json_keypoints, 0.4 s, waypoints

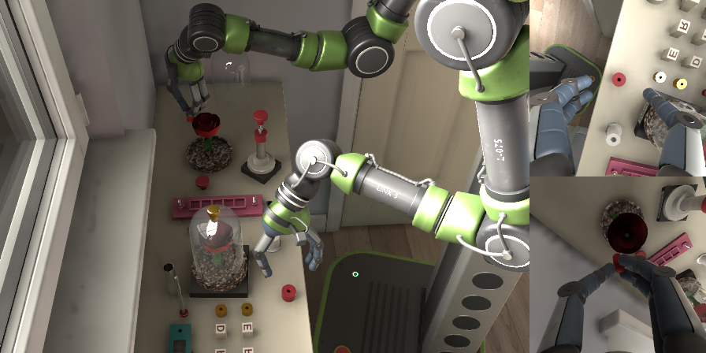R 598 -55 915, -1 8 -100, -93 35 4, 4, tips 0 -12 145, 12 9 146, -12 9 147. L 291 260 832, -15 27 -95, 88 48 0, 71, tips 0 45 145, 12 -44 147, -12 -44 147. Base. Camera 181 893 1795, 16 -65 -74, -97 -24 -1
{"right": {"points": [599.0, -64.3, 1034.7, 609.0, -59.3, 914.6, 586.8, -50.9, 915.5], "thumb": [0.0, -11.5, 144.5], "index": [11.5, 9.4, 145.9], "middle": [-11.5, 9.4, 146.7]}, "left": {"points": [308.4, 227.5, 946.6, 331.0, 281.5, 832.4, 250.8, 237.8, 832.3], "thumb": [0.0, 44.8, 145.4], "index": [11.5, -43.7, 146.7], "middle": [-11.5, -43.6, 146.8]}, "base": [0.0, 0.0, 0.000]}

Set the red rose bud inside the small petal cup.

{"right": {"points": [578.2, -85.9, 1025.4, 581.5, -78.4, 905.2, 562.8, -71.3, 906.8], "thumb": [0.0, -6.9, 142.6], "index": [11.5, 6.4, 144.9], "middle": [-11.5, 4.6, 144.8]}, "left": {"points": [308.2, 227.6, 946.6, 331.1, 281.7, 832.4, 250.6, 237.8, 832.3], "thumb": [0.0, 44.6, 145.4], "index": [11.5, -44.1, 146.7], "middle": [-11.5, -44.0, 146.8]}}
